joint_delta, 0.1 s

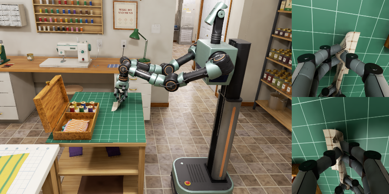R joints 56 -19 51 -9 -100 -164, 676 -51 942, 14 6 -99, -99 7 -13, 0, tips 0 -5 147, 12 5 148, -12 6 148. L joints 55 -19 51 -10 -99 -162, 675 47 936, 15 -6 -99, 99 10 14, 0, tips 0 7 147, 12 -7 147, -12 -6 148. Torso joints 700. Base. Camera 583 1492 1582, -5 -92 -40, -100 4 3

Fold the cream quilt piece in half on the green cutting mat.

R502501478502494504500t500516492i500486494m500486493 L506501474503494510500t500483492i500512494m500515493
